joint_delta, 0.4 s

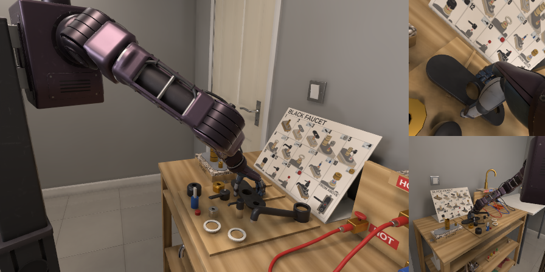R joints 43 49 -81 88 17 -57 92, 496 -273 28, -1 0 -100, 90 -45 -1, 71, tips 13 -2 104, 18 81 105, 3 81 106, -10 82 102, -23 82 89. Torso joints 837. Base. Camera -127 -720 474, 64 70 -31, 74 -67 3

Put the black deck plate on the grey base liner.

R500500500500500500500476t500519499i499490500m500494499r500493500l500493502 B500500500
